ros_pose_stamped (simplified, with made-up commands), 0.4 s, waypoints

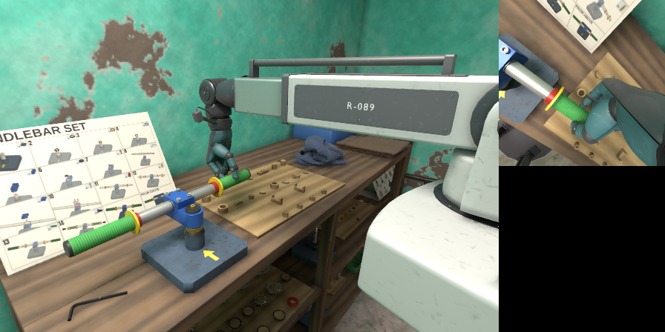R 563 146 121, -69 -18 -70, 68 17 -71, 8, tips 15 27 122, 16 68 123, 7 32 71, -8 28 66, -17 30 58. Base. Camera -58 510 433, 77 -53 -36, -56 -83 2
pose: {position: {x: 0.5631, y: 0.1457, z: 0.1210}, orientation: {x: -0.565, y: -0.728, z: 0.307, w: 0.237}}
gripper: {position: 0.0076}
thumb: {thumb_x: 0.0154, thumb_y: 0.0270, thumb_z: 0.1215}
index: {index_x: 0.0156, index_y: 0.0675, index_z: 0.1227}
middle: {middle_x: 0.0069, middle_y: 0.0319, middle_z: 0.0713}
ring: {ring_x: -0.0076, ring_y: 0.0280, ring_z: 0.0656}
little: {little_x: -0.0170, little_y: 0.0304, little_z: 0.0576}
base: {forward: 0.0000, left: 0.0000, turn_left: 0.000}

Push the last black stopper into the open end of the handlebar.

pose: {position: {x: 0.5610, y: 0.1444, z: 0.1207}, orientation: {x: -0.567, y: -0.727, z: 0.304, w: 0.241}}
gripper: {position: 0.0000}
thumb: {thumb_x: 0.0163, thumb_y: 0.0375, thumb_z: 0.1183}
index: {index_x: 0.0173, index_y: 0.0535, index_z: 0.1198}
middle: {middle_x: 0.0069, middle_y: 0.0329, middle_z: 0.0693}
ring: {ring_x: -0.0086, ring_y: 0.0290, ring_z: 0.0636}
little: {little_x: -0.0160, little_y: 0.0314, little_z: 0.0566}
base: {forward: 0.0001, left: 0.0001, turn_left: 0.000}
